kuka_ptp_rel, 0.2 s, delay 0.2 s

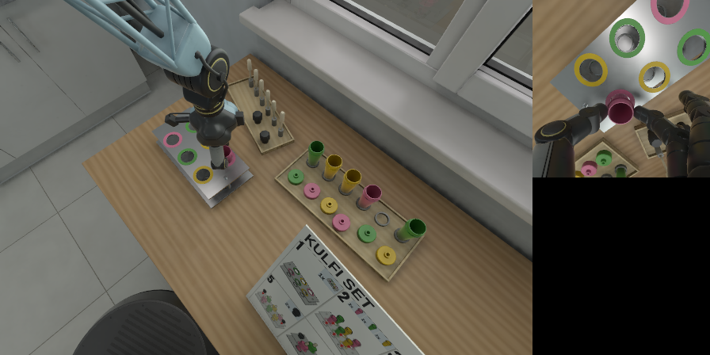R joints 11 48 4 105 -5 25 -29, 706 -85 97, 3 1 -100, 91 42 3, 37, tips 0 -32 176, 30 95 176, 0 28 178, -30 95 176. Torso joints 624. Base. Camera 422 -352 689, 39 20 -90, 43 -90 -2

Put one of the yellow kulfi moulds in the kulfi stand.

PTP_REL {A1 0.79, A2 -2.05, A3 0.36, A4 -0.03, A5 0.07, A6 2.13, A7 -0.57}
GRIP(54.9)
SET_thumb({thumb_x 0.0, thumb_y -1.1, thumb_z 0.0})
SET_index({index_x 0.0, index_y 11.7, index_z -6.8})
SET_middle({middle_x 0.0, middle_y 2.5, middle_z 0.0})
SET_ring({ring_x 0.0, ring_y 11.7, ring_z -6.8})
